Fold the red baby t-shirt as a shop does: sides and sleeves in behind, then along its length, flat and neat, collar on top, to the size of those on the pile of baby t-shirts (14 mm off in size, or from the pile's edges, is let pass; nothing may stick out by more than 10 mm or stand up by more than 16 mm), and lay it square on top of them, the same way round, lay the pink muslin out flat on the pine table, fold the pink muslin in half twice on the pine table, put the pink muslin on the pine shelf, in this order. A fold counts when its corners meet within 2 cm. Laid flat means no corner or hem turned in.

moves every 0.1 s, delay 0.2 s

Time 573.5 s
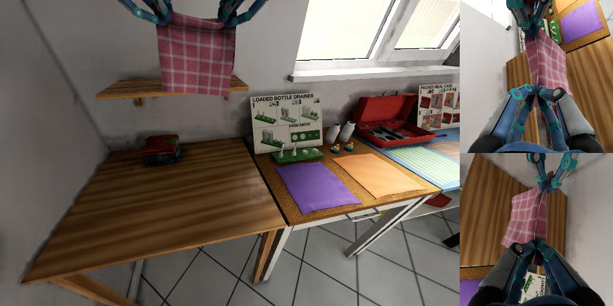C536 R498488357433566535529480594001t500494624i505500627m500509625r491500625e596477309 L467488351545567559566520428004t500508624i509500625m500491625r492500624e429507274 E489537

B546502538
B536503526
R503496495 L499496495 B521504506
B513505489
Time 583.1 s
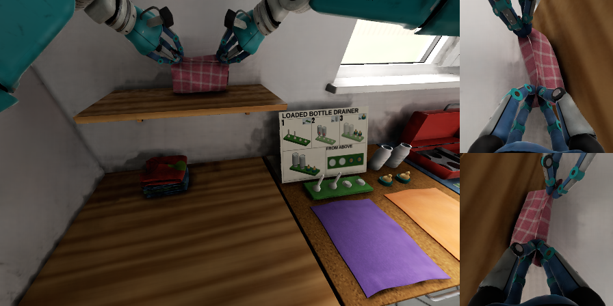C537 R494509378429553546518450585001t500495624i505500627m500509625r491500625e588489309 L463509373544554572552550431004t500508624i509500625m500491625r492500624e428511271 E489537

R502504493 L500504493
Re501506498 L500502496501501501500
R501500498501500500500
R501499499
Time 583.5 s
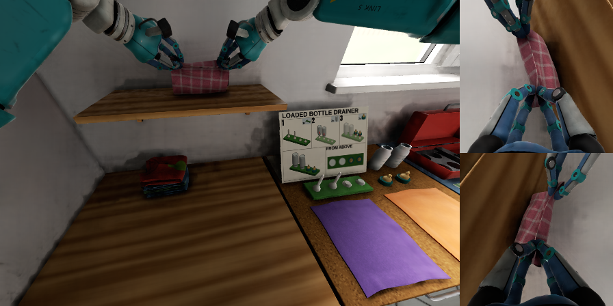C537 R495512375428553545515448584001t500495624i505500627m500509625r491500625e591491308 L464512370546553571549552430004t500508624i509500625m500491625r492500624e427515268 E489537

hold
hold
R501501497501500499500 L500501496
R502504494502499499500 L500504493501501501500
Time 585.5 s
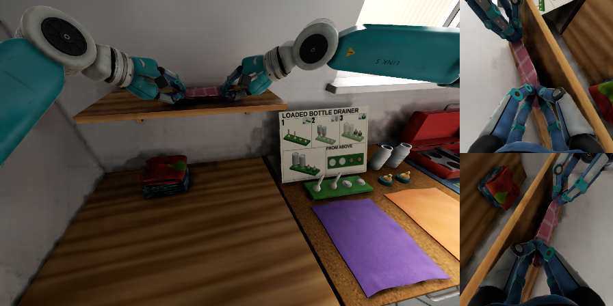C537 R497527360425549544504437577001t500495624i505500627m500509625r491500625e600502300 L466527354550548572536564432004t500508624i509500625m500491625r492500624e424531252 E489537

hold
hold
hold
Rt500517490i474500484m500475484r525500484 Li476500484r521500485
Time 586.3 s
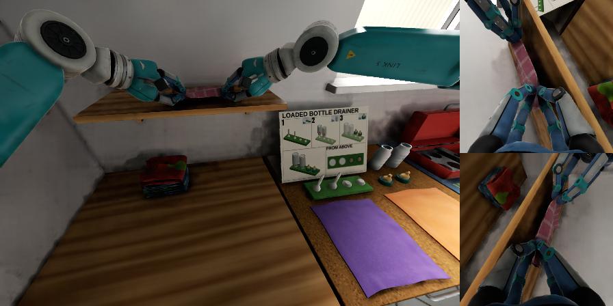C537 R497527359425549544504436577001t500494624i505500627m500509625r490500625e600503300 L466528354550548572536564432004t500508624i510500625m500490625r491500624e424531251 E489537

Ri517500497m500514499r488500498 Lt500511500i512500499m500487500r486500500
Rt500495500i507500498m500507500r494500500 Lt500504500i506500500m500494500r494500500
Rm500502501r498500501 L500498499m500499501
R500498499i499500501m500499501 L499498499i499500500m500501500r501500500
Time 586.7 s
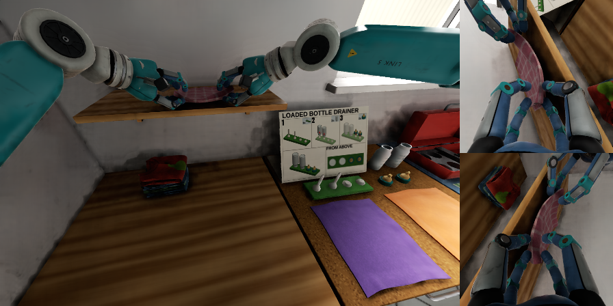C537 R498527359425549544504436577030t500478623i522500623m500521622r479500622e601502300 L466527354550549572536564432030t500522623i521500623m500479623r478500623e424531251 E489537

R502498499r501500500 L498498498t500494498i491500497m500508497r509500497
R506498499t500501500 L495498497t500489495i484500493m500515493r516500493
R511498498i499500500 L491498495t500489495i484500492m500516492r516500492
R514498498 L487498494t500494498i491500497m500509497r508500497
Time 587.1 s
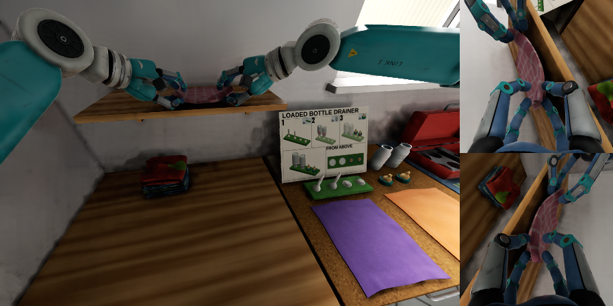C537 R498527359425549544504436577030t500478623i522500623m500522623r478500623e601502300 L465527354550548572536564432023t500519622i518500621m500482621r482500621e424531251 E489537

R516498498 L485498494t500500501i500500501m500500501r499500501
R517498498 L484498493t500503503i503500503m500497503r497500503
R519498497t500498500i501500500m500501500r499500500 L483497492i504500503m500496503r497500503
R519496497 L482496492t500503502i505500503m500495503r495500503
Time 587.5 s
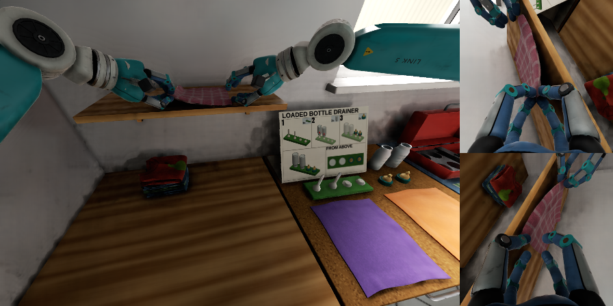C537 R504527359425549544504436577029t500479623i522500623m500521623r479500623e606501298 L460527352550548572536564432008t500512620i509500618m500491618r490500618e421532249 E489537

R519493498t500496500i504500500m500504500r496500500 L483493492t500506502i508500503m500492503r492500503
R517486499495503499500t500496500i505500500m500505500r495500500 L484486493495497499500t500511501i514500502m500486502r486500502
R514478500489506498500 L486477495489494498500t500506501i508500502m500492502r492500502
R510472499486508497500t500492500i509500500m500509500r491500500 L490471497486493498500t500510501i513500501m500488501r488500501
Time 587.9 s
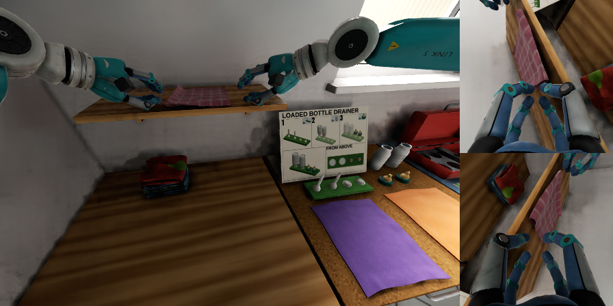C537 R513525359425550544504437577034t500476623i524500623m500523623r477500623e612498296 L452526348550549572537563432021t500518622i516500622m500484622r484500622e416533247 E489537

R507470499486508496500t500496500i504500500m500504500r496500500 L494470498486494498500t500504500i505500500m500495500r495500500
R504470500486508496500t500489500i511500500m500511500r489500500 L497470498486494497500t500511500i512500500m500488500r489500500
R501472500486508497500t500497500i504500500m500504500r496500500 L499472499486493497500t500503500i503500500m500497500r497500500
R500477499486508497500t500490500i511500500m500511500r489500500 L500476500486493498500t500509500i510500500m500490500r490500500
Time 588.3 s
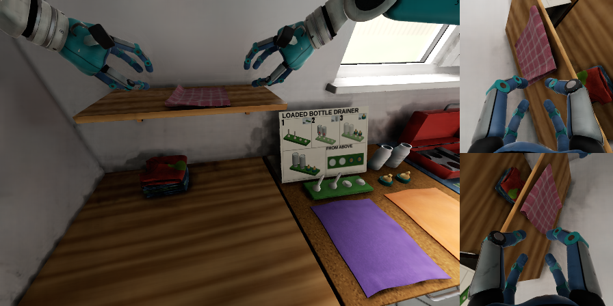C537 R517514359433561542511453588048t500469623i530500624m500530623r470500623e614489298 L448515347545561565546547425041t500528623i527500623m500473623r473500623e414526254 E489537

R500481499487507497500t500489500i512500500m500512500r488500500 L501481500487494498500t500514500i515500500m500485500r485500500
R500488499492504498500 L501488499491496499500
R500495499
L500498498500500500500
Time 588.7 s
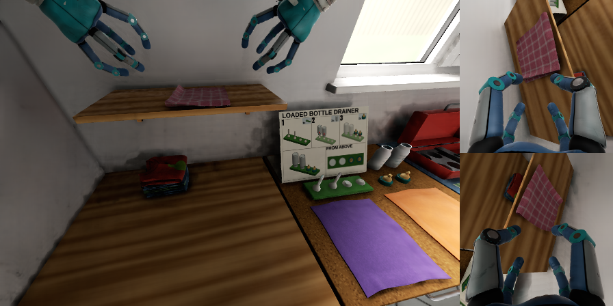C537 R517506359440572536520470593072t500457623i542500624m500542624r458500623e610481302 L448507347542571557554530422067t500541623i540500623m500460623r460500623e414517263 E489537

hold
R500498499500501500500t500504500i496500500m500496500r504500500 Lt500496500i496500500m500504500r504500500
R500499501498503502500t500505500m500495500r505500500 L500499501499497498500t500495500i495500500m500505500r505500500
R500500503495506504500t500505500i495500500r505500500 L499500503497494495500t500495500i495500500m500505500r505500500
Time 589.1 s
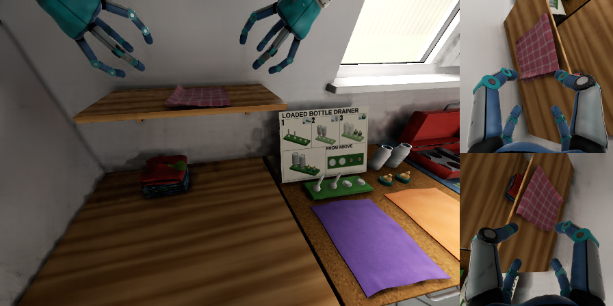C537 R517506359440572535520471594078t500454623i546500624m500546623r454500623e610480303 L448506347541572556555529422078t500546623i546500623m500454623r455500623e415516264 E489537

R499501505492509507500t500501500i498500500m500498500r502500500 L499501505496491492500
R499501505490512508500t500503500i496500499m500496499r504500500 L499501506495489491500t500497500i496500500m500504500r504500500
R499502506490513509500t500501500i499500500m500499500r501500500 L500502506494488490500r503500500
R498501507490513509500t500503499i496500499m500496499r504500499 L499501507495488490500t500499500i499500500m500501500r501500500
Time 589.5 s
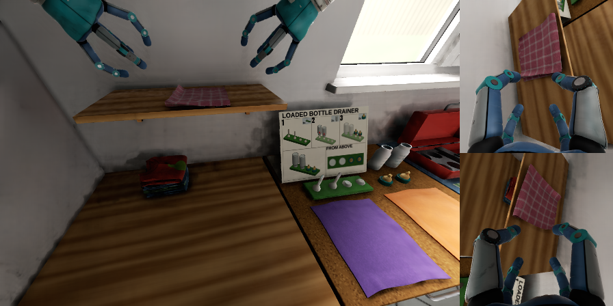C537 R516507360439571535531481593069t500459623i542500624m500541623r459500623e609482303 L447507349542571557565521427068t500540623i541500623m500459623r459500623e416516265 E489537

R498501507489513509500t500501500i499500500m500500501r501500500 L499501507495488491500t500501500r499500500
R499501507489513509500t500499500m500500501 L499501507494488490500i501500500m500499500
R498502506489513509500i501500500m500501500r499500500 L499501507494488490500
R498503507490513509500t500499500r499500500 L500502507495488490500
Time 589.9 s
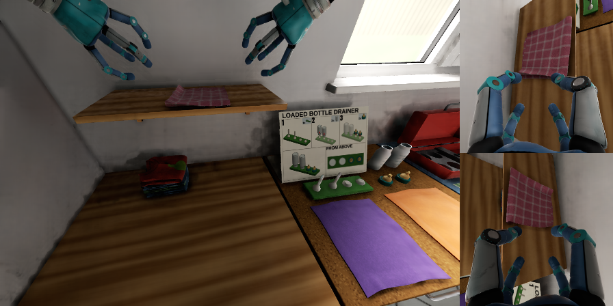C537 R516508364437568536550501586065t500461623i539500623m500539623r461500623e608485303 L447509352542570558579505438065t500539623i539500623m500461623r461500623e420517265 E489537

R498502507490513509500 L499502507495487490500
R498502507489513509500 L499502507495488491500
R498502507489513509500 L499502507495488491500
R498502508490513509500 L499502508494488490500t500497500i497500500m500503500r503500500
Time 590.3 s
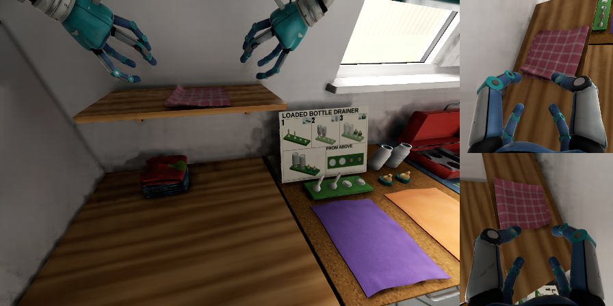C537 R515510367435566538564522573066t500460623i540500623m500540623r460500623e606488303 L446510356541568560588487454066t500540623i539500623m500461623r460500623e424517266 E489537

R498502508490513509500 L499502508494488490500i496500499m500504499r504500499
R497503508489513509500 L499502508495487490500i497500500m500503500r503500500
R497503508489512509500 L499502507495487489500t500497500i496500500m500504500r504500500
R497502508489512510500 L499502508494488488500t500499500i500500501m500500501r500500501
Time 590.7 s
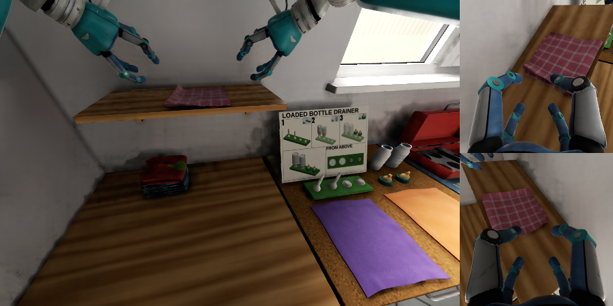C537 R514512371434563540573542554066t500460623i540500623m500540623r460500623e604491303 L446512360540567562592471472061t500537623i537500623m500463623r463500623e427516267 E489537

R497503508488512510500 L500503508494488488500
R496504509488511510500 L501503508494488489500i501500500m500499500r499500500
R496504509488511510500 L500503509494488489500
R496503509488511510500 L500504509494487488500
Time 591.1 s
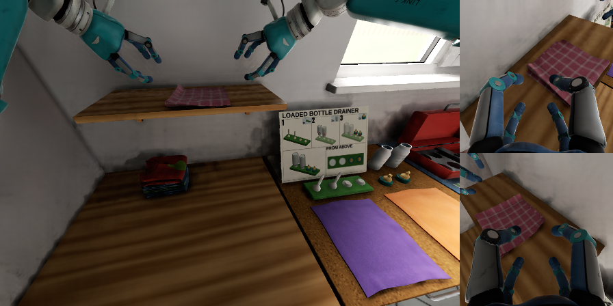C537 R512514375432561541573560532066t500460623i540500623m500540623r460500623e600493304 L446514364540565564588453492059t500536623i536500624m500464624r464500623e431516268 E489537

R495503508489511510500 L501504509495487488500
R495504509489512510500 L502503509495488488500
R495504509488512510500 L502503509494488488500
R494504510488511510500 L501504509494487488500
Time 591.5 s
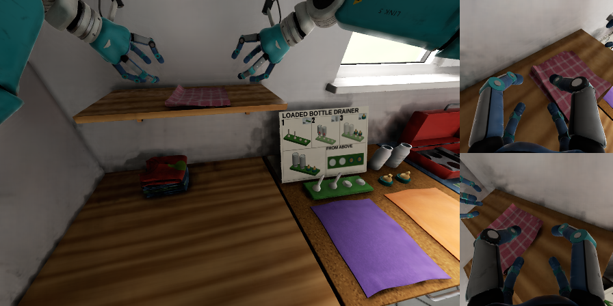C537 R510516379430558541566574509066t500460623i540500623m500540623r460500623e596496304 L445516368540564566578438512059t500536623i536500623m500464623r464500623e434514269 E489537

R494504510489511510500 L502504509494487489500
R494504509489511510500 L502504510494488489500
R495504509489511509500 L502504509495489489500
R495503508490510508500 L502503508495489490500
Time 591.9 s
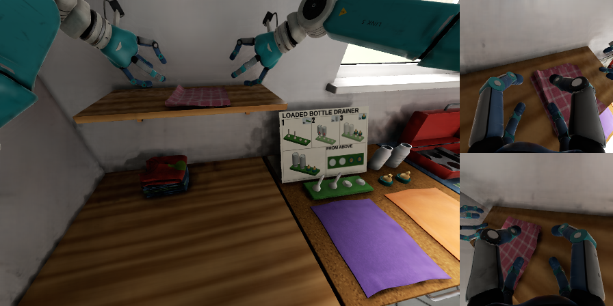C537 R507518384429555543554583484066t500460623i540500623m500540623r460500623e591499305 L446518373539563568562428531059t500536623i536500623m500464623r464500623e437512270 E489537

R496502506492508507500 L501502506496491492500
R497501504495505505500 L501501504498494495500
R499500502497503502500 L501500501499497497500
hold
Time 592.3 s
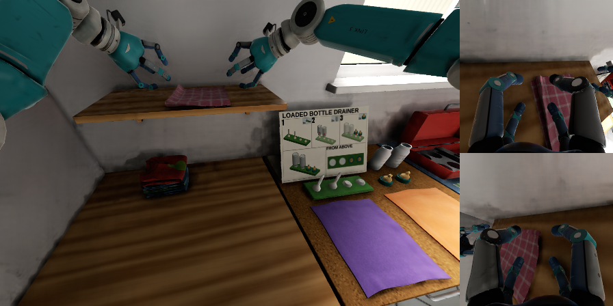C537 R505520388428553545541585466066t500460623i540500623m500540623r460500623e587500305 L446520377537562569546423544059t500536623i536500623m500464623r464500623e439509272 E489537

L500498499
hold
hold
L501496502499497499500
L503493505497494497500
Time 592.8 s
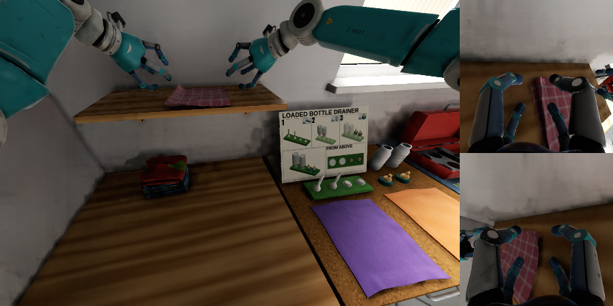C537 R505521388429553545540584464066t500460623i540500623m500540623r460500623e586500306 L447520377537562569544423545059t500536623i536500623m500464623r464500623e440509272 E489537

L507492509496491495500
L510493511495489494500
L513494513495490494500
L516496514497492496500
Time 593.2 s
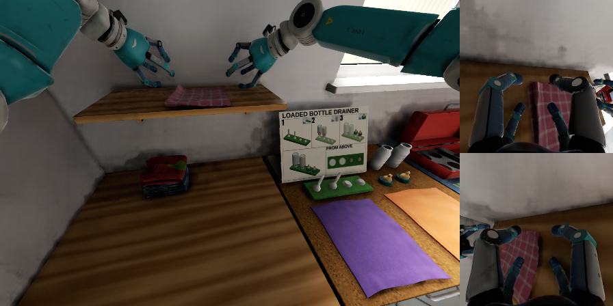C537 R505521388429553546540584464066t500460623i540500623m500540623r460500623e586500306 L448518380534563570535423553059t500536623i536500623m500464623r464500623e441506274 E489537

L519499513
L520500513
L517500510500500500500
L512500507
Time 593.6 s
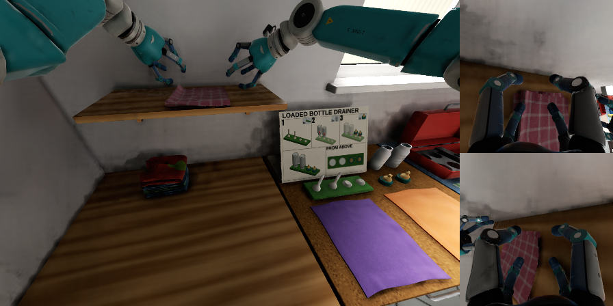C537 R505521388429553546540584464066t500460623i540500623m500540623r460500623e586500306 L455518387531564570526423559059t500536623i536500623m500464623r464500623e443498278 E489537

L507500503
hold
hold
hold
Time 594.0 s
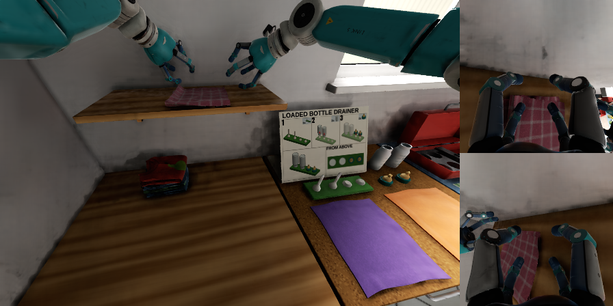C537 R505521388429553546540584464066t500460623i540500623m500540623r460500623e586500306 L460519390530564570526423559059t500536623i536500623m500464623r464500623e444491280 E489537

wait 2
L500501499
L499503499
L498504499
L498504499
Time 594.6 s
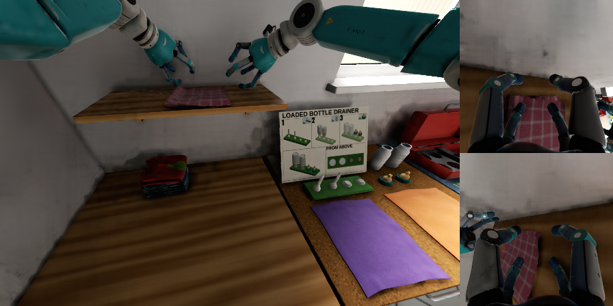C537 R505521388429553546540584464066t500460623i540500623m500540623r460500623e586500306 L460519390531564570526423559059t500536623i536500623m500464623r464500623e444492280 E489537

L497503499
L496501498
L496500498
L496499498
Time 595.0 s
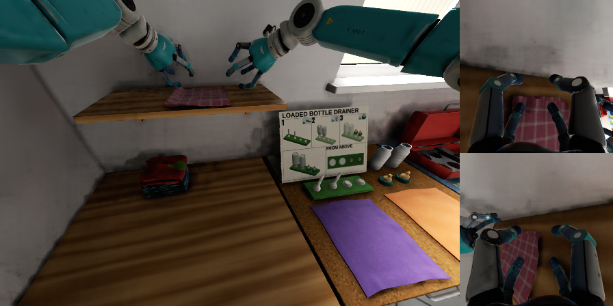C537 R505521388429553545540584464066t500460623i540500623m500540623r460500623e586500306 L458521390531564570526423559059t500536623i536500623m500464623r464500623e443492280 E489537

L495499498
L495500498
L496500498
L496500497
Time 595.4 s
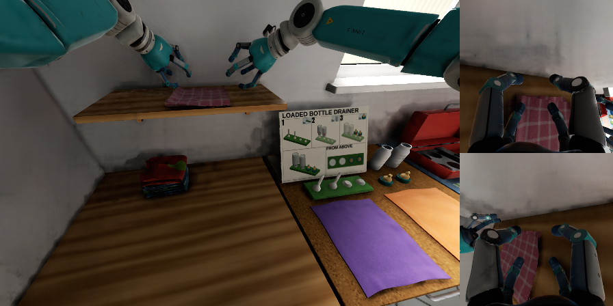C537 R505521388429553545540584464066t500460623i540500623m500540623r460500623e586500306 L457522389531564570526423559059t500536623i536500623m500464623r464500623e442493280 E489537

L497501497
L498502498
L498502498
L497501498
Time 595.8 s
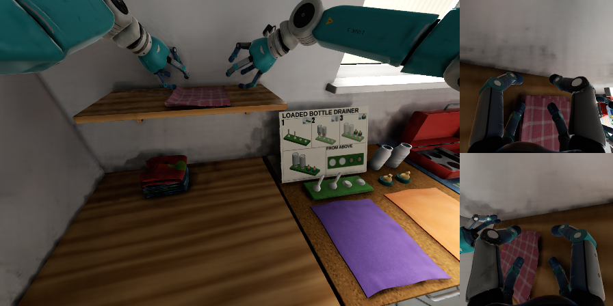C537 R505521388429553545540584464066t500460623i540500623m500540623r460500623e586500306 L455523389531564570526423559059t500536623i536500623m500464623r464500623e442495279 E489537

L499500498
hold
hold
hold
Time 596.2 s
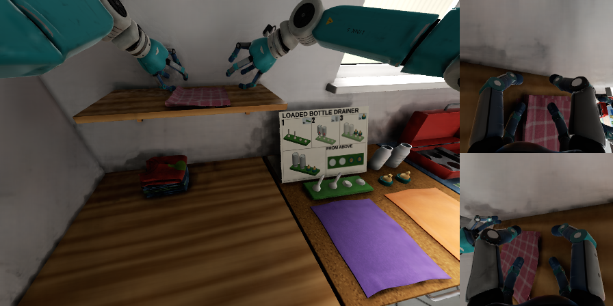C537 R505521388429553545540584464066t500460623i540500623m500540623r460500623e586500306 L454524389531564570526423559059t500536623i536500623m500464623r464500623e441495279 E489537

hold
hold
hold
L501498498
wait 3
R499496498502499497500 L499494499
R499494498504497494500 L499490499
R498493498506496490500 L499486499
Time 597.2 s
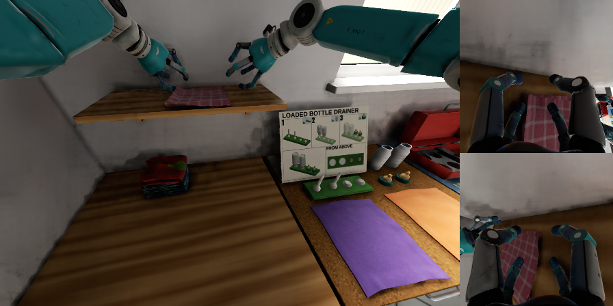C537 R505521388429553546540584464066t500460623i540500623m500540623r460500623e586500306 L454524388531564570526423559059t500536623i536500623m500464623r464500623e442496279 E489537

R498493498507495488500 L500486498t500497500i497500500m500503500r503500500
R498492498507494487500 L501489499499499499500t500497499i496500499m500504499r504500499
R498492498507494487500 L502494499498498498500t500498500i497500500m500503500r503500500
R497493498506494486500 L505497499498497498500t500497499i496500499m500504499r503500499
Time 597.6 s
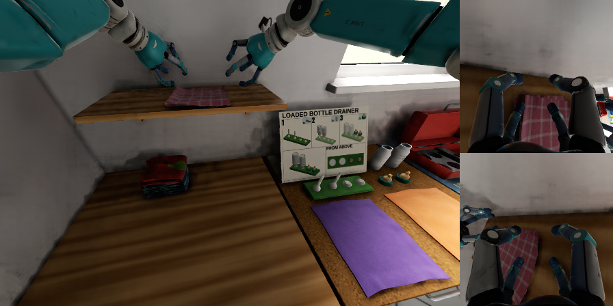C537 R504519388433559546552581473066t500460623i540500623m500540623r460500623e585496307 L454519388530564570526423559058t500536623i536500623m500464623r464500623e442495279 E489537

R496494497505493486500 L509498500498497498500t500501500i500500501m500500501r499500500
R496493497506493487500 L513498500497497497500t500500501r500500501
R496494496506493487500 L514498500497497497500t500501501
R496496497505492486500 L515499501498497497500
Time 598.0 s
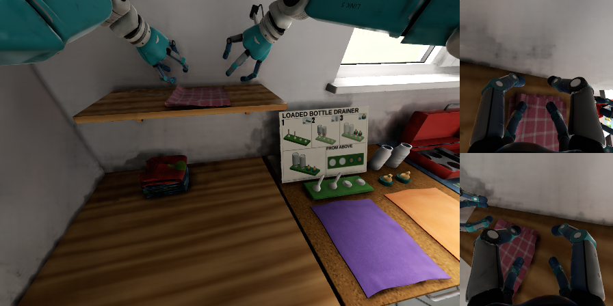C537 R503516387442567546570570486066t500460623i540500623m500540623r460500623e583490310 L456518389530565569522424562051t500533623i532500623m500468623r467500622e443493280 E489537

R495497498504492486500 L514501501498498498500
R494497498504492488500 L512503500
R493498498503493489500 L511505500500499500500i500500499m500500499
R495498498502494491500 L510505500
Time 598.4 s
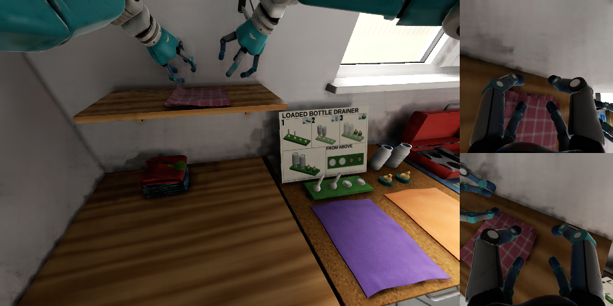C537 R501515387451574545583556500066t500460623i540500623m500540623r460500623e579485312 L462519390530567568516426565053t500533624i533500624m500467624r467500624e445489281 E489537

R496498498501496494500 L507503500500500500500
R498498498501498497500
L501499499
hold
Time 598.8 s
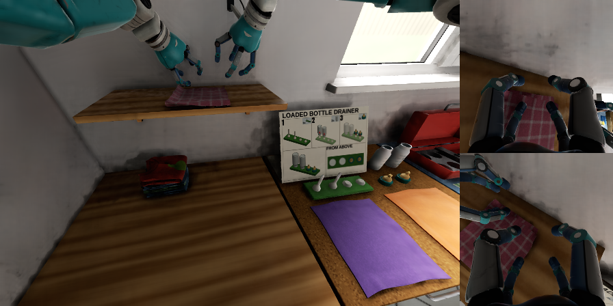C537 R499515386457579544589544509066t500460623i540500623m500540623r460500623e575482313 L466521390529567568516426566053t500533624i533500623m500467623r467500624e446487281 E489537

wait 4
R501499499
hold
R500499499
hold
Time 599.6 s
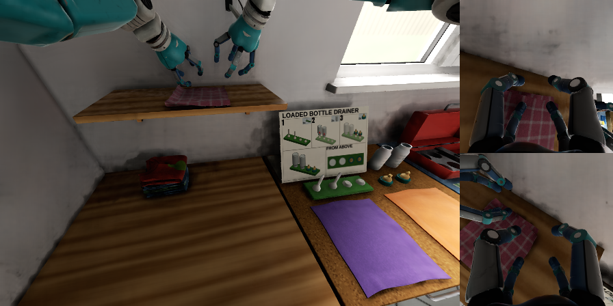C537 R499515386457579544590543510066t500460623i540500623m500540623r460500623e575481313 L466522390529567568515426566053t500533624i533500623m500467623r467500624e446486281 E489537

hold
Rt500504501i499500501m500499501r501500501
Rt500518503i494500504m500494504r506500504
Rt500536501i489500507m500489507r511500507
Rt500550492i482500506m500483506r517500506
Rt500547483m500484504r516500504
